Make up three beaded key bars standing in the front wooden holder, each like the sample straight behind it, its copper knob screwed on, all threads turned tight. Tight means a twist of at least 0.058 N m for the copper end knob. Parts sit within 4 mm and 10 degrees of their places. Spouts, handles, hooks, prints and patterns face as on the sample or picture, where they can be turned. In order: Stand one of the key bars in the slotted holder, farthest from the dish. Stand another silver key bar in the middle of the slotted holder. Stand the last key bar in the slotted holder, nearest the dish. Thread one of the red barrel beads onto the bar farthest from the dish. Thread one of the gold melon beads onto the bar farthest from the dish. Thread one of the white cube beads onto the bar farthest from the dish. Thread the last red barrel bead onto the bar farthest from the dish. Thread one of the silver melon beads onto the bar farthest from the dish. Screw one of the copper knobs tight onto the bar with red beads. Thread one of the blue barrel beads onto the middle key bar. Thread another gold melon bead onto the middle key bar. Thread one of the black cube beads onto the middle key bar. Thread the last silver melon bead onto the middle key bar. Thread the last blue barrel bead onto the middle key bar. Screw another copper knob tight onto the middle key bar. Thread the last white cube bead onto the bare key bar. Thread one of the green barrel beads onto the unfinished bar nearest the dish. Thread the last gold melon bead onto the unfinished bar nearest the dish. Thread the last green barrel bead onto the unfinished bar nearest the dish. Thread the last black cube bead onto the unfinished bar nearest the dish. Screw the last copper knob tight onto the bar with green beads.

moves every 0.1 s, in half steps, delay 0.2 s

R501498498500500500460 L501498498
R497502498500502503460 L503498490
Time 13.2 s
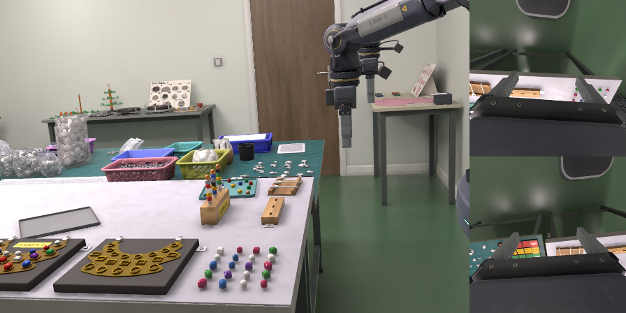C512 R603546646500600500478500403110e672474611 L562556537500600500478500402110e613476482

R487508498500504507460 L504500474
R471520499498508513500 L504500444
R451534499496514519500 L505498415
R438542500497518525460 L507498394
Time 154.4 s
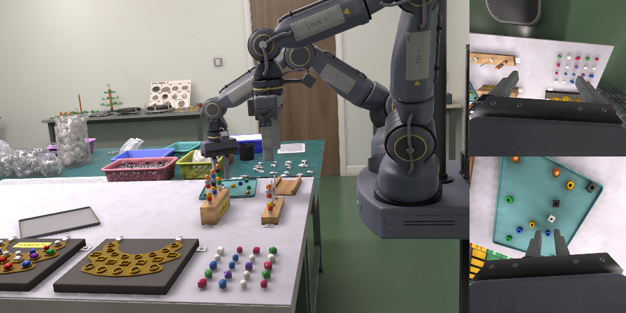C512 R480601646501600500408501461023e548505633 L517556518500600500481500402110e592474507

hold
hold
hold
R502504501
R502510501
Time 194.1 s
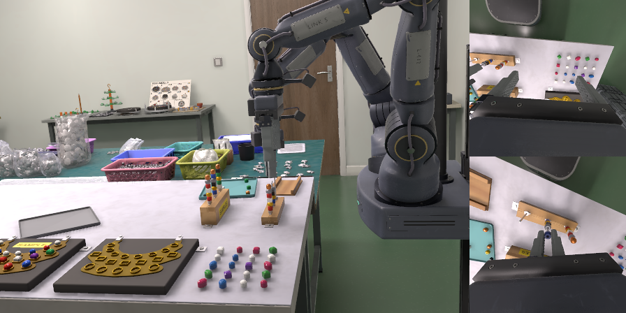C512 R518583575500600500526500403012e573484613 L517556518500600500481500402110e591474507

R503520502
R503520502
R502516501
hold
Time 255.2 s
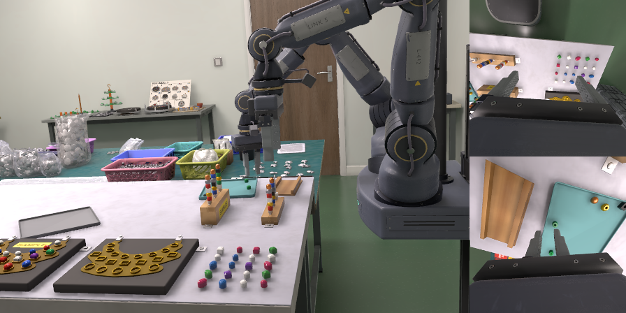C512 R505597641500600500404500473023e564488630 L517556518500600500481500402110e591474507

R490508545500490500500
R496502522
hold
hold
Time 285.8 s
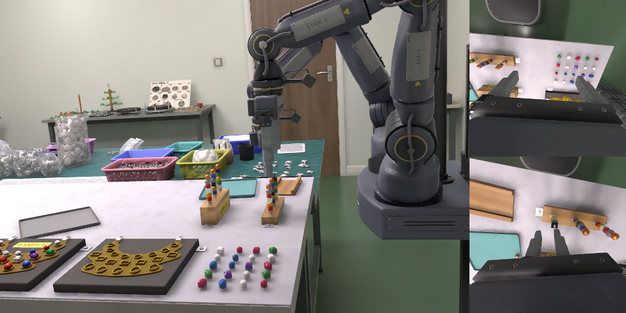C512 R516586593500600501510501400023e574482622 L517556518500600500481500402110e591474507

R473512527500464500500
R473512527500464500500
R475512529500464500500
R476512527500464500500
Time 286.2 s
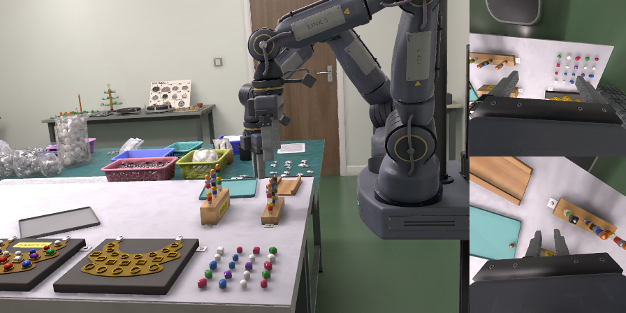C512 R510589599500600500537500407023e568485627 L517556518500600500481500402110e591474507

R474512526500464500500
R474512526499464502500
R475512529499462502500
R475512529500462500500
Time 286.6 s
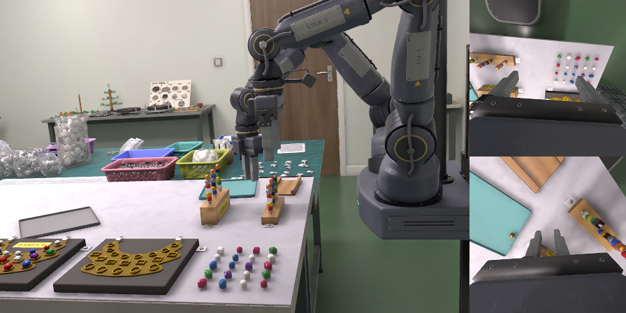C512 R504592604500600500560500420023e563489631 L517556518500600500481500402110e591474507

R473512527500464500500
R474514526500464500500
R474512526500464500500
R473512527500464500500
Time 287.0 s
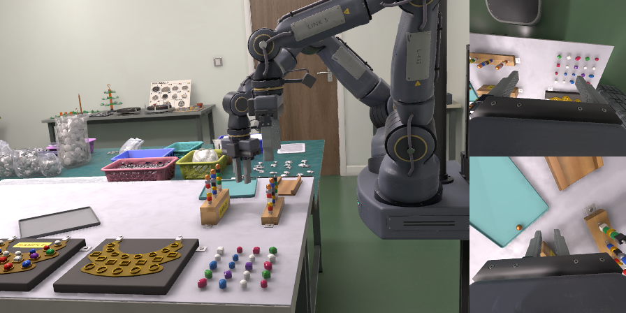C512 R498595610500600500580500440023e558493636 L517556518500600500481500402110e591474507

R473512527499464502500
R476512527499464502500
R476512527500464500500
R474512526500464500500
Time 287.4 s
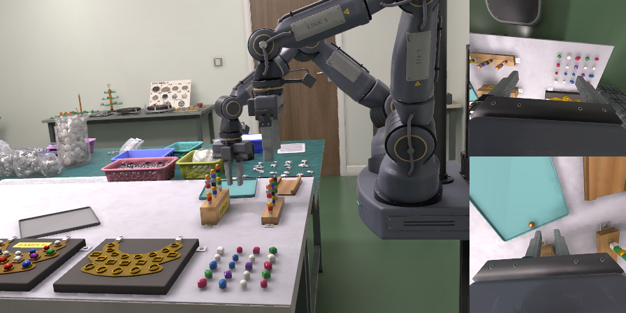C512 R492598615500600500593499463023e554498640 L517556518500600500481500402110e592474507

R476512522500468500500
R484508518500476503500
R492504511500484503500
R496500505
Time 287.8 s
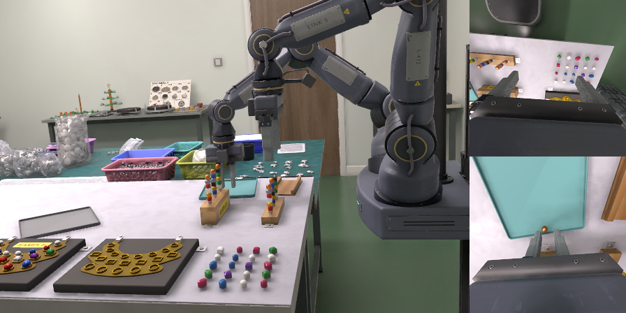C512 R486601620501600500599499488023e550503644 L517556518500600500481500402110e592474507

R499498502500498500500
hold
hold
R503504500
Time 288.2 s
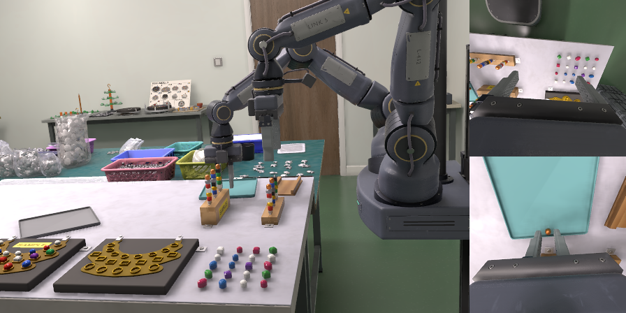C512 R485601621500600500600500493023e549504645 L517556518500600500481500402110e592474507

R503510500
R503520500
R502524501
R502522501
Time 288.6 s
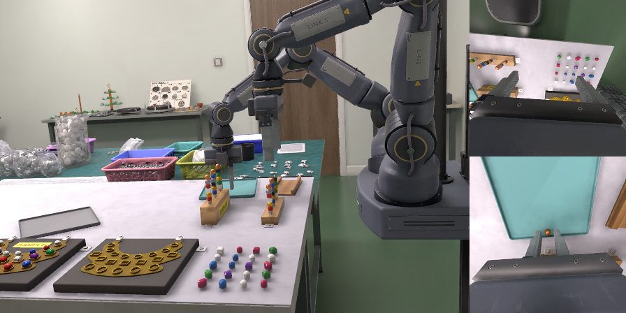C512 R485603621500600500600500493023e549505645 L517556518500600500481500402110e592474507

R503514500
R503506500
hold
hold
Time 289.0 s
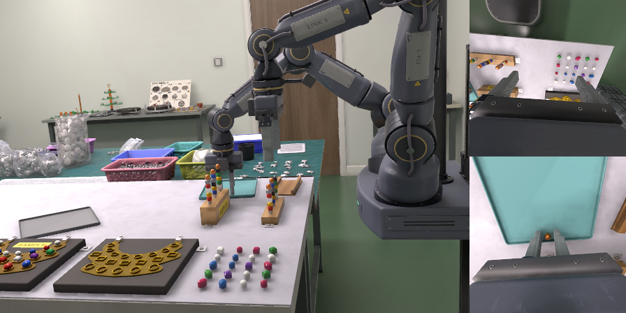C512 R485607621500600500600500493023e547507645 L517556518500600500481500402110e592474507

R502498501500500500477
hold
hold
hold
hold
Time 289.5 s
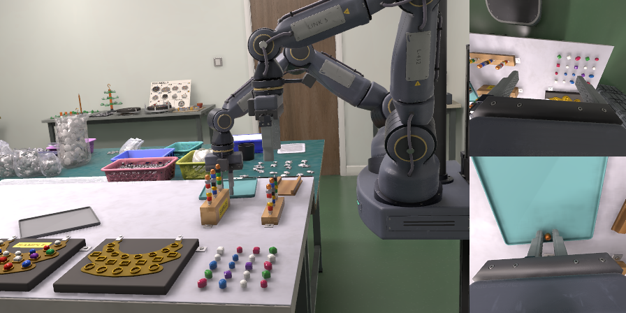C512 R485607621500600500600500493013e547507644 L517556518500600500481500402110e592474507

hold
R502496501
R502484501
R503472500
R509460494500496500500
R521456488500490500500
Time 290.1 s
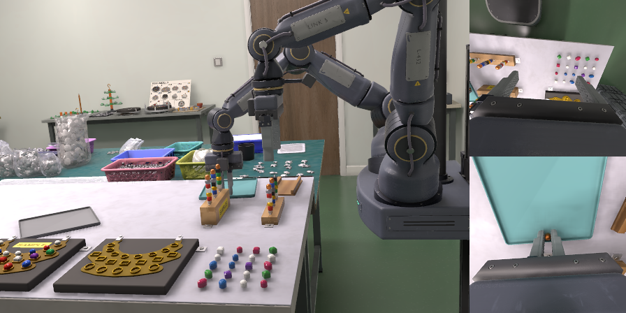C512 R485606621500600500600500493012e548507645 L517556518500600500481500402110e592474507

R535456478500480500500
R551460470500472500500
R557462465500466500500
R561460463500464500500
